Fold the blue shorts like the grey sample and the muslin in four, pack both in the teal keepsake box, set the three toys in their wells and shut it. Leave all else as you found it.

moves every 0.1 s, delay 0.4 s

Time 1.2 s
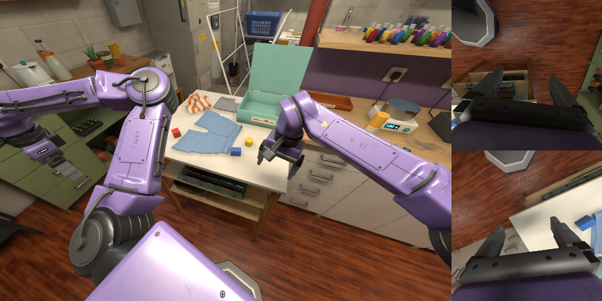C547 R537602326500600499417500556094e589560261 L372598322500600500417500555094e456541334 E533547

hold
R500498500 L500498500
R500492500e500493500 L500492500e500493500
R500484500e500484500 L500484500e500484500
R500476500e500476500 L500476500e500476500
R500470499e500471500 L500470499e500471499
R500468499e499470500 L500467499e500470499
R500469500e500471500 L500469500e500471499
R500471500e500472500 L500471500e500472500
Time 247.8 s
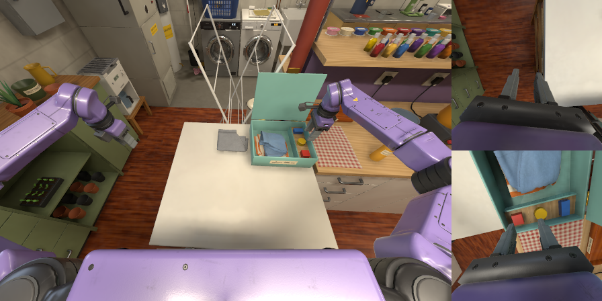C555 R590628365499600505515495599046e616573282 L403616341504599513595500469033e365571259 E500555

R488473512509517503500
R489474512509517503500
R490474513509517502504e497498505
R491474514509517502500e496500506
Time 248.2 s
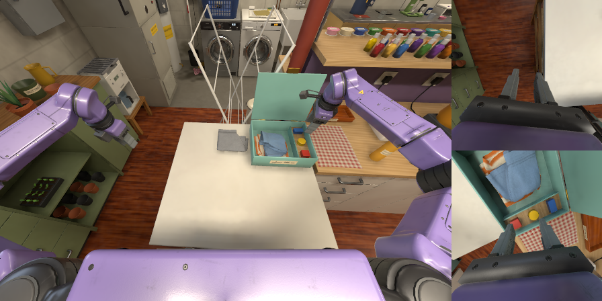C555 R587618369499599516535486592051e616571282 L403616341504599513595501469033e365571259 E500555

R491475514508517502500e495498506
R490476513508517504500
R490475514508516506503
R490475514508516508500
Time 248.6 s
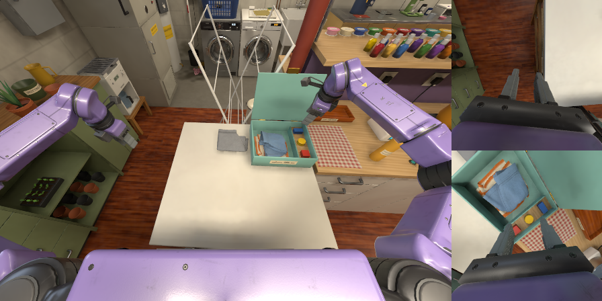C555 R583610373500597525552479583055e616570283 L403616341504599513595501469033e365571259 E500555

R491475515508516508500
R491474516508517508500
R492474517508517508503
R492474517509516509500
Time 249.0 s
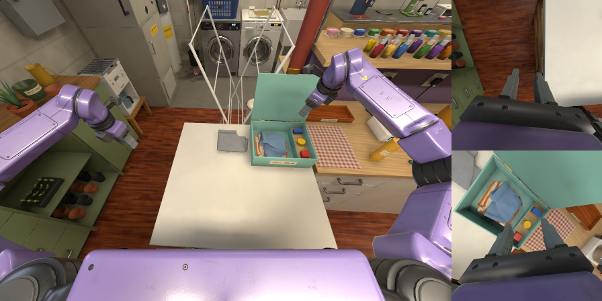C555 R580601379501594535570475567058e614569285 L403617341504599513595500469033e365571259 E500555

R492475518509516509500
R493477518508516508500
R493478519508517508503
R494480519508517508500
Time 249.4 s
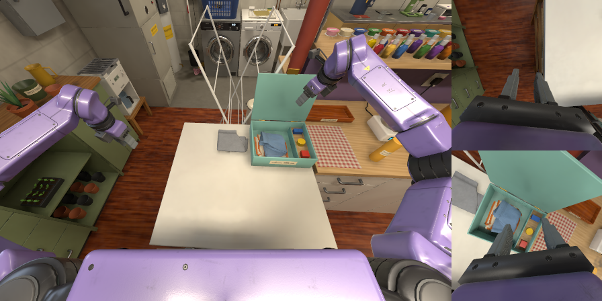C555 R577592384499590544584477549061e611568288 L403617341504599513595501469033e365571259 E500555

R494481520509517508500
R495483520509516508500
R495485521508516508503
R497488522507513508500
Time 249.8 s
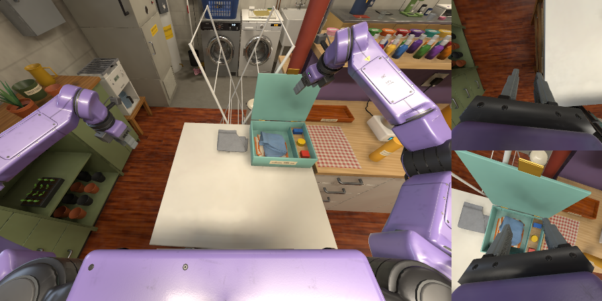C555 R575586390500586551593481531064e609567290 L403617341504599513595501469033e365571259 E500555

R497490523506510507500
R498492524505508506500
R498493526504507505500e480501514
R499494527504507505500
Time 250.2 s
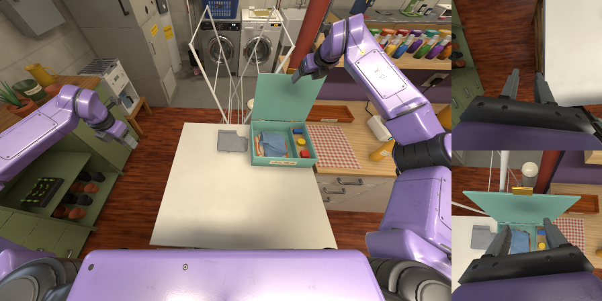C555 R573580397503581559599489511067e605567294 L403617341504599513595501469033e365571259 E500555

R499496526504507505500
R500498519503505504500
hold
hold
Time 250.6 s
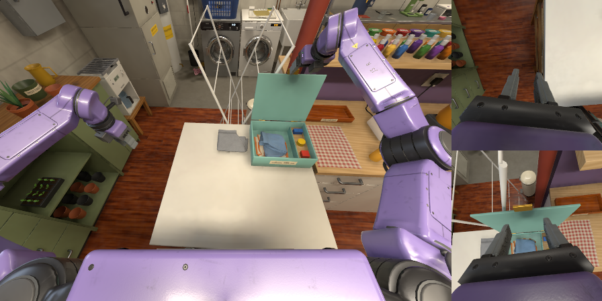C555 R572577407503577563600497499067e597566299 L403617341504599513595501469033e365571259 E500555

R501499500501500500500
hold
hold
R499506506
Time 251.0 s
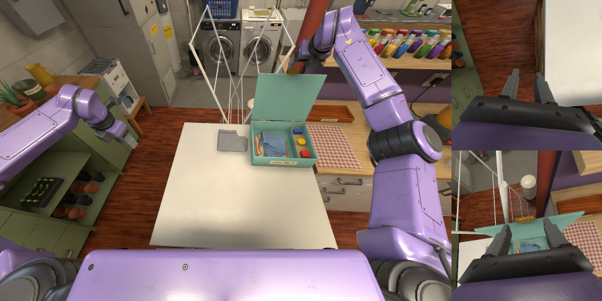C555 R572576412503576565600500495067e594566302 L403617341504599513595500469033e365571259 E500555

R498511512
R497515515
R497514514500500500497
R499512511
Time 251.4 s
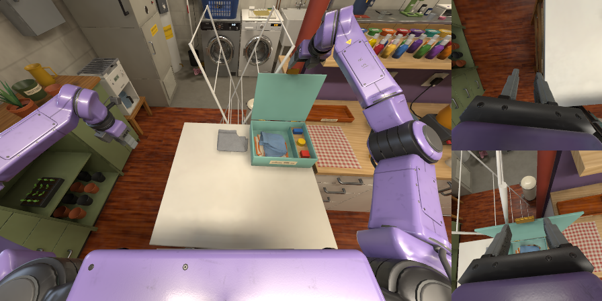C555 R572576412503576565600500495067e594566302 L403617341504599513595501469033e365571259 E500555

R500510508
R501508506
R500507506
R501506505
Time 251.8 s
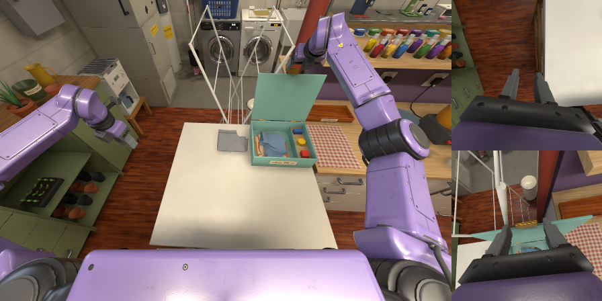C555 R571581417503576565600500495064e589567304 L403617341504599513595500469033e365571259 E500555

R500505503
R500503502500500500497
R500501500500500500497
R500500500
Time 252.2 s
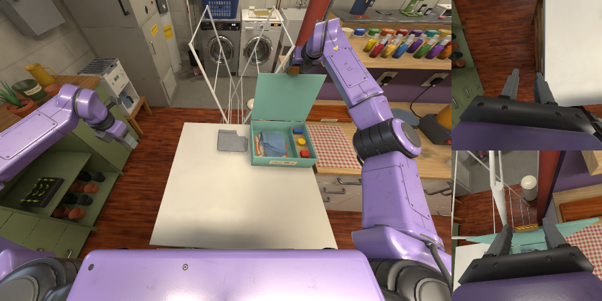C555 R571584419503576565600500495064e587568305 L403617341504599513595501469033e365571259 E500555

R500499500500500500494
hold
R500500500
hold
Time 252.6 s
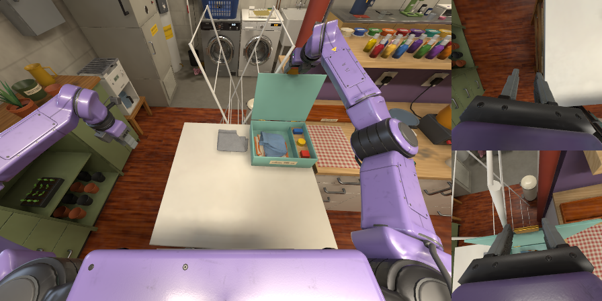C555 R571585420503576565600500495061e587568305 L403617341504599513595500469033e365571259 E500555

R500500499500500500494
hold
R501500500500500500494
hold
hold
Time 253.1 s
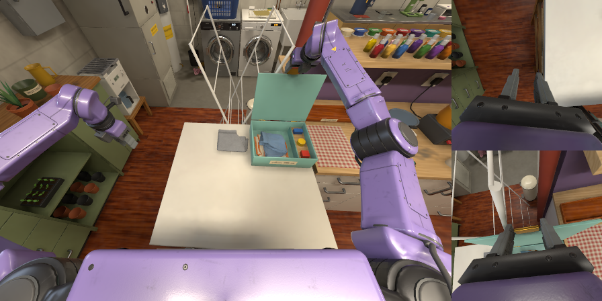C555 R571585420503576565600500495050e587568305 L403617341504599513595500469033e365571259 E500555

hold
R501499497
R501499495
R501499491501500500500
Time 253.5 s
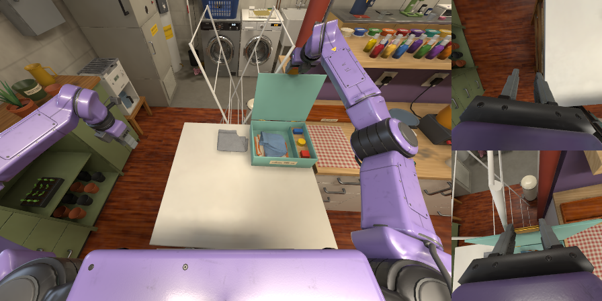C555 R571585420503576565600500495050e587568306 L403617341504599513595500469033e365571259 E500555

R500498487
R500498483
R500498480
R500499478
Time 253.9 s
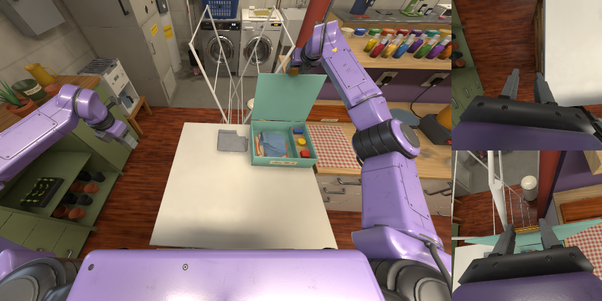C555 R571585419503575566600500495050e589569304 L403617341504599513595500469033e365571259 E500555

R500499476
R500500474500500500500
R499501472
R499502471500500500500e521508484 Le499500500
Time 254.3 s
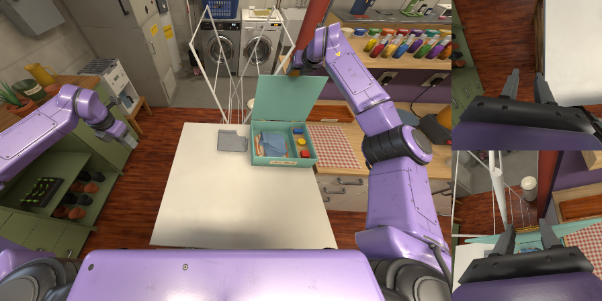C555 R571584413503574567600500495050e595570301 L403617341504599513595500469033e365571259 E500555

R499503472
R500504474
R500504478499500500500
R500503485
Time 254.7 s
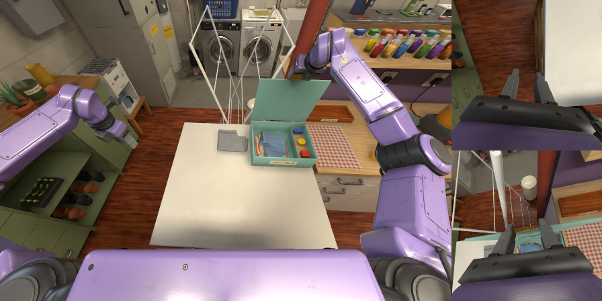C555 R570584404503574568600500495050e603572296 L403617341504599513595500469033e365571259 E500555

hold
hold
hold
R500502493
